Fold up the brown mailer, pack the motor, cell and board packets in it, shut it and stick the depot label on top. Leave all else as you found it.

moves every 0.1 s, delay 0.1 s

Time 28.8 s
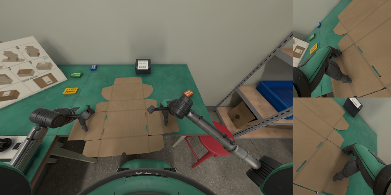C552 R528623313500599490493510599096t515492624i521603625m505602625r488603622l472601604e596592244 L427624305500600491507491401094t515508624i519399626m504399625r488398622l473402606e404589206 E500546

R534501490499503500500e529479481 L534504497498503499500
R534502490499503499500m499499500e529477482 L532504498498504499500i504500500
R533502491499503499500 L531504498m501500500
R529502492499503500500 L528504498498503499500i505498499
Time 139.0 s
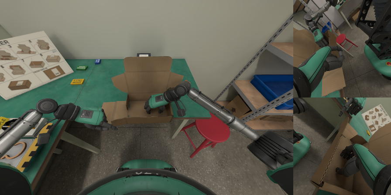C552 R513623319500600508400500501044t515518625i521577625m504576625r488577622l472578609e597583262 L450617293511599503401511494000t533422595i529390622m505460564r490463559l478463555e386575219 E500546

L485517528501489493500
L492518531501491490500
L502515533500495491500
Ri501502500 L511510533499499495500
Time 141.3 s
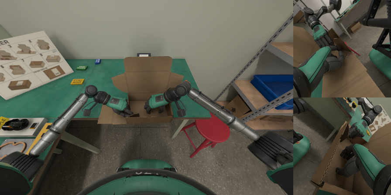C552 R513624319500600508400500501044t515517624i521577625m504576625r488577622l472578609e597583262 L473629316526596493404526513000t533422595i529391621m505460564r490463559l478463555e406591250 E500546

hold
Ri501501500
hold
Li500499500
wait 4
Ri500500501
hold
Rt499504500
hold
L492501505501496500500
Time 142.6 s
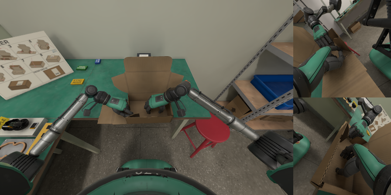C552 R513623320500600508400500501044t515517624i521576626m504576625r488577622l472578609e597583262 L473629316525596493404526513000t533422595i529390622m505460564r490463559l478463555e406591250 E500546

L481502511503491500500
L470502510503487500500
L463502503501485500500
L458496499500485500500
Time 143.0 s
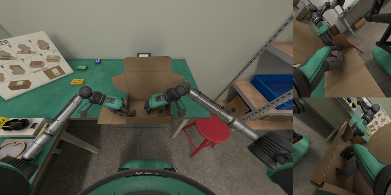C552 R513623319500600508400500501044t515517624i521576626m504576625r488577622l472578609e597583261 L465629319526597499403526502000t533422595i529389621m505460564r490463559l478463555e402589245 E500546

L455489499500487500500
Ri501501500 L459483489501485497500e483488463
L467481474502481495500i500501500e487488442
L474481462502479493500e497489428
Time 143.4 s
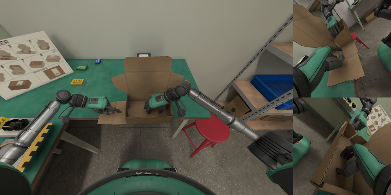C552 R513623319500600508400500501044t515517624i521576626m504576625r488577622l472578609e597583261 L447625317527596506406528481000t533422595i529389621m505460564r490463559l478463555e394585232 E500546

L478482458503479492500
L485488469502485495500
L493495487500493498500
Rt500505500
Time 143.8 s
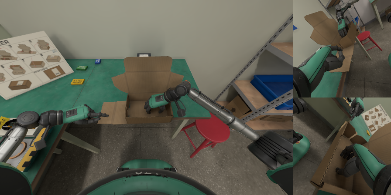C552 R513624320500600508400500502044t515517624i521577625m504576625r488577622l472578609e597583262 L437617302532593519418537456000t533422595i529390621m505460564r490463558l478463555e396581204 E500546

R501511500
hold
Lt500503504i499500500m500500501
Ri499500500 Lt498520519i497501502m500503514r500502505l500501502
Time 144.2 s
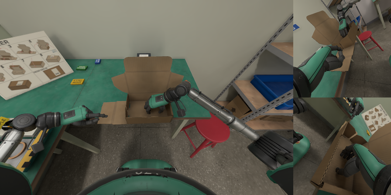C552 R513624320500600508400500502044t515517625i521577625m504576625r488577622l472578609e597583262 L436617301533593519419538455000t533422595i529390621m505460564r490463558l478463555e397581202 E500546

Lt492554532i495503503m500484546r499497536l502504518
Lt487578524i494504502m499456557r497470559l499489545
Rt500504499i500499500 Lt486564510m499435542r497432553l494451550
Lt489540497m499449515r498440527l493431527
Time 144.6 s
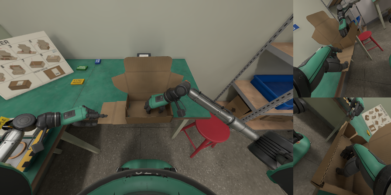C552 R513624319500600508400500501044t514517625i521577625m504576625r488577622l472578609e597583262 L436617301533593519419538455036t526470626i524393624m505447610r489461596l479467577e397581202 E500546

Lt494518496i499500500l497451504
Rt501505500i501500500 Lm500490499r500485498l500479494
Lr500491498l500491496
Lt500499500i500504501m500501500r500498499l499499500
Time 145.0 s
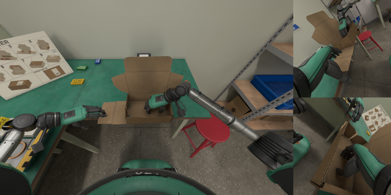C552 R513624319500600508400500501045t514517624i521576625m504576625r488577622l472578609e597583262 L436617301533593519419538455096t515511623i521394624m504396625r487399623l473402605e397581202 E500546

Rt501505500 L505502495501499498500t500493501i500512502m500508500r500507499l499507503
Ri500499501 L511505487503498495500t500488501i500516501m500512500r500512500l500507503
L514506483504497493500t500486501i500513501m500512500r500512500l500507503
L514506482505497492500t500488500i500511500m500512500r500512500l500507502
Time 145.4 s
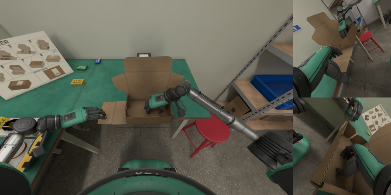C552 R513624319500600508400500501045t515517624i521577625m504576625r488577622l472578609e597583262 L439618298536591521421541455086t515505624i521406626m504402625r487402621l472405607e400582198 E500546

Rt501506500 L514506482505497492500t500488500i500511500m500512500r500512500l500512502
L514506482504496492500t500487500i500510500m500512500r500512500l500515501
L514508483504496492500t500488500i500511500m500512500r500512500l500512500
L514511485505497492500t500490500i500505500m500510500r500505500l500505500
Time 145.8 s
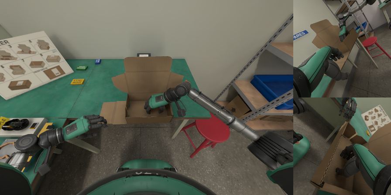C552 R513624320499600508400499501044t515517624i521576626m504576625r488577622l472578609e597583262 L445620291544585530429553454055t515489625i521420626m504417625r487418622l472418609e412583187 E500546

Rt501506500 L512516488505498493500t500498500i500505500m500505500r500505500l500503500
L510519492504498493500t500497500m500503500r500503500
L508521495504498493500i500503500
L506522498504498494500t499500500i500501500
